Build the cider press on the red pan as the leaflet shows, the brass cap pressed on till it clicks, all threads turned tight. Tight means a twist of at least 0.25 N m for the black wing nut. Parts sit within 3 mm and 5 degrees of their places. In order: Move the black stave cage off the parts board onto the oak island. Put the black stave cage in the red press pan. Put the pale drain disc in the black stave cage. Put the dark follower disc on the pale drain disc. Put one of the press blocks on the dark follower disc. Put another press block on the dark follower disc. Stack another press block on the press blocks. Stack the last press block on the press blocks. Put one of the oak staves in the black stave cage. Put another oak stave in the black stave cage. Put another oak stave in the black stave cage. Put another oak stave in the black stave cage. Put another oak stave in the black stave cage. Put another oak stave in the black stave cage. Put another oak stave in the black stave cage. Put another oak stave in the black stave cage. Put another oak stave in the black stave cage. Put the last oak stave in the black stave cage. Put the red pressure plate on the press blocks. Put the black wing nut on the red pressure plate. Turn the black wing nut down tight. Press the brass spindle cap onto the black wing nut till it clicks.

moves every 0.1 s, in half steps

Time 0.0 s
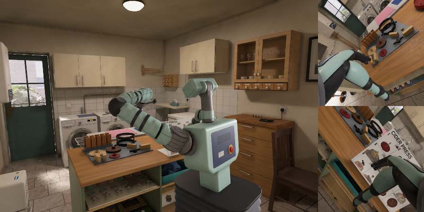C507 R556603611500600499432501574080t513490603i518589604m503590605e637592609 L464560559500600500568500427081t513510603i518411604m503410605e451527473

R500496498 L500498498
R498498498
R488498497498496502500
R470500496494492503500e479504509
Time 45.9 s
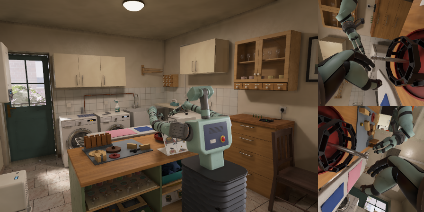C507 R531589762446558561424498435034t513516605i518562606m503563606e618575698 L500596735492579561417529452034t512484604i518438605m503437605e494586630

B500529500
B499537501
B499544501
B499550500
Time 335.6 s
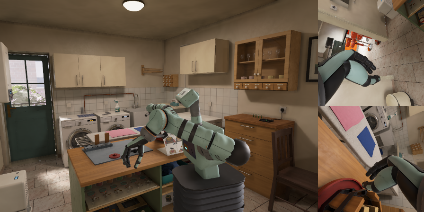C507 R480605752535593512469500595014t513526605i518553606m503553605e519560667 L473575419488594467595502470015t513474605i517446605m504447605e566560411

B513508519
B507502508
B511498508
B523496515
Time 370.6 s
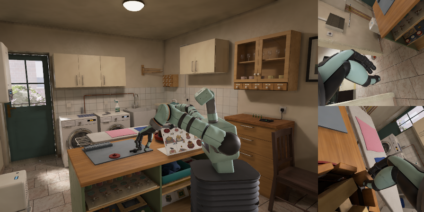C507 R501611761505599513412498548007t512530605i518550605m503550606e572563694 L479575464480593470586502449015t513474605i517446605m504447605e567560433

R502518498
R502510498
hold
Rt502512496m501494497
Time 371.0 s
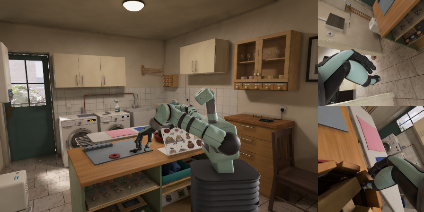C507 R501614761505599513412498548007t512530605i518550605m503550606e572563694 L479575464480593470586502449015t513474605i517446605m504447605e567560433

hold
R504498499t501509497i500494498m501495498
Rt500503499i500498499m500499499
Rt499500500i500501500m499501500
Rt499499500i500501500m499502500
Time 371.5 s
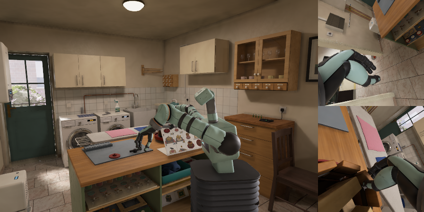C507 R501614761505599513412498548009t512529605i518551605m503551605e572563694 L479575464480593470586502449015t513474605i517446605m504447605e567560433

Rt500498500i500502500m500502500
Rt500498500i500502500m500503500
Rt500498500i500502500
Rt500498500
R502490498i500499500
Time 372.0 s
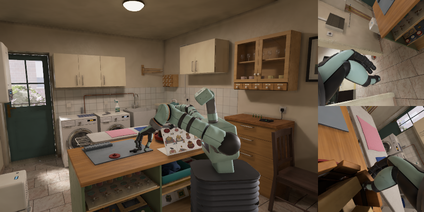C507 R502614761505599513412498548014t512526605i518553605m503554605e572563694 L479575464480593470586502449015t513474605i517446605m504447605e567560433

R502466498i500499500m501500500
R502438498m501499500
R502414498
R500400496
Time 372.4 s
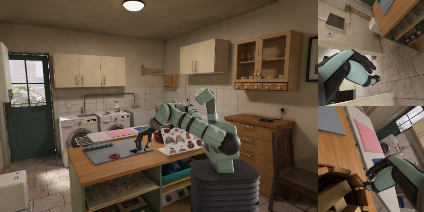C507 R501602761505599513412498548014t512525605i518552605m504553605e571562693 L479575464480593470586502449015t513474605i517446605m504447605e567560433

R501394494500500502500
R499396490
R486408470500506500500
R470424446500512500500
